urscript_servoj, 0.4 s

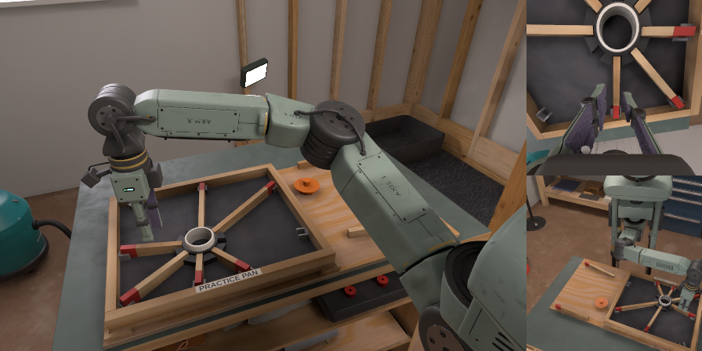R joints 12 114 -85 76 -68 100 3, 721 282 92, 0 0 -100, -90 44 0, 25. Torso joints 578. Base. Camera 157 365 545, 71 -45 -55, -55 -83 -3
servoj([0.2024, 1.9833, -1.4894, 1.3269, -1.1842, 1.7370, 0.0606])
rq_move(202)
set_torso([0.578])
set_base([0.000, 0.000, 0.0000])

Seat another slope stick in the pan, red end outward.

servoj([0.3698, 1.9881, -1.4382, 1.4087, -1.1730, 1.7516, -0.0330])
